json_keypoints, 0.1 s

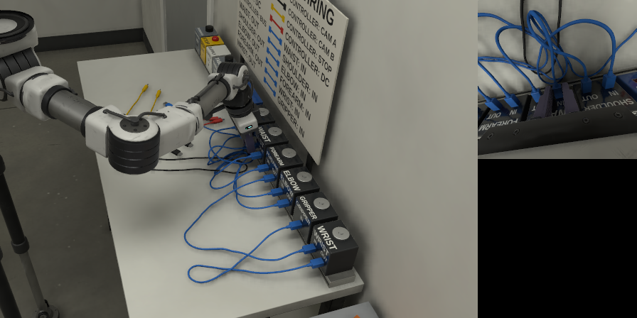R 775 -53 852, 26 0 -97, -1 100 0, 20. Base. Camera 364 -1055 1696, 28 72 -64, 95 -31 6
{"arm": {"points": [743.5, -53.2, 968.1, 774.8, -72.7, 852.2, 774.5, -32.6, 852.2]}, "base": [0.0, 0.0, 0.000]}

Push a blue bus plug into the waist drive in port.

{"arm": {"points": [742.7, -53.7, 968.2, 774.0, -78.3, 852.3, 773.7, -28.5, 852.3]}, "base": [-0.1, 0.0, 0.000]}
